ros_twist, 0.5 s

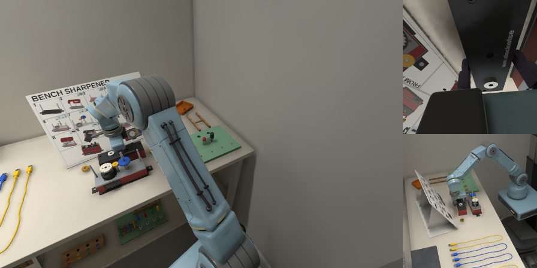R 620 58 41, 0 0 -100, -98 18 0, 66. Base. Camera 5 130 550, 59 -50 -64, -64 -76 0

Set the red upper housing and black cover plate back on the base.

twist: {linear: {x: 0.000, y: 0.000, z: 0.000}, angular: {x: 0.00, y: 0.00, z: 0.00}}
gripper: {position: 0.053}
cmd_vel: {linear: {x: 0.000, y: 0.000}, angular: {z: 0.000}}
